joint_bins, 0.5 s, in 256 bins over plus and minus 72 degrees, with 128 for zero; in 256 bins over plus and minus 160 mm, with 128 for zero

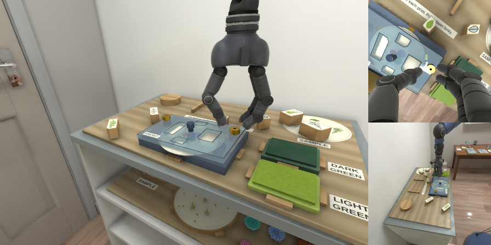R joints 104 56 -127 106 -63 1 -166, 696 -434 98, -1 0 -100, 56 -83 -1, 33, tips 0 -29 177, 15 26 178, -15 26 178. Torso joints 811. Camera 321 -587 276, 70 57 -43, 61 -79 -5

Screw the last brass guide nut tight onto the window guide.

127 128 128 127 129 127 128 55 128 128 128 128 128 128 128 128 128 128
